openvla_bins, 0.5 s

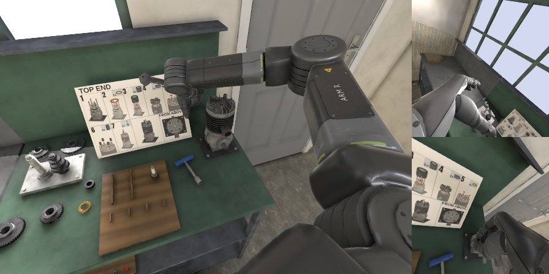R -66 -88 700, 0 70 71, 17 -70 69, 2, tips 15 34 124, 16 56 126, 6 45 63, -10 43 56, -22 42 51. L -454 52 5, 7 -33 94, 100 9 -4, 96, tips 15 12 123, 21 -106 124, 4 -106 125, -13 -107 122, -28 -104 102. Base. Head -34 45. Camera 1473, 0 -70 -71

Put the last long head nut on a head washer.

200 104 120 128 162 164 0 128 128 128 128 128 128 128 128 128 128 128 128 128 128 128 129 128 128 128 128 128 255 128 128 128 128 128 128 128 128 128 128 128 128 128 128 128 128 128 128 128 128
